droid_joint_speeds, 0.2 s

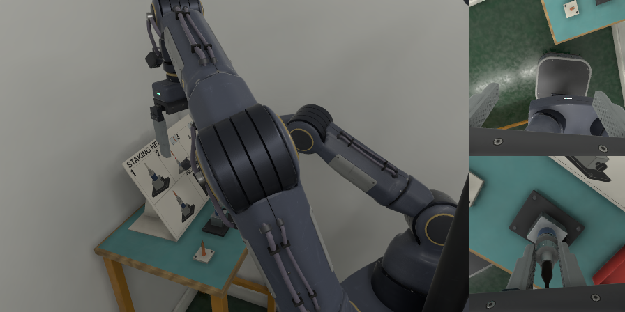R joints -30 69 -32 48 11 73 -53, 628 -33 106, 0 0 -100, 90 -43 0, 25. L joints -23 15 6 61 -21 112 22, 410 177 464, 0 0 -100, 0 -100 0, 110. Torso joints 480. Base. Camera -82 493 736, 67 -57 -47, -67 -74 -5

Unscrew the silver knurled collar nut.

[0.14, -0.11, 0.43, 0.06, -0.42, -0.08, -1.90, 0.82, 0.00, 0.00, 0.00, 0.00, 0.00, 0.00, 0.00, 0.00, 0.000, 0.000, 0.000, 0.00]
